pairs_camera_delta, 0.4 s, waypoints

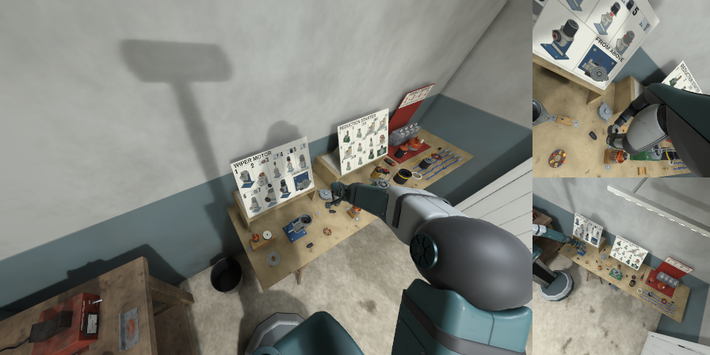R 306 102 791, 17 64 75, -2 -76 65, 7, tips 15 31 124, 15 61 126, 7 45 63. Base. Head 62 50. Camera 961, 0 -64 -77

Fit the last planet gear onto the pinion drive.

position x=+12 y=-6 z=+0 rotation rx=+0.1 ry=+0.5 rz=-0.1 grip=-7 thumb thumb_x=+1 thumb_y=+8 thumb_z=-2 index index_x=+1 index_y=-7 index_z=-2 middle middle_x=+0 middle_y=+0 middle_z=+0 | base forward=-1 left=+0 turn_left=+0.0
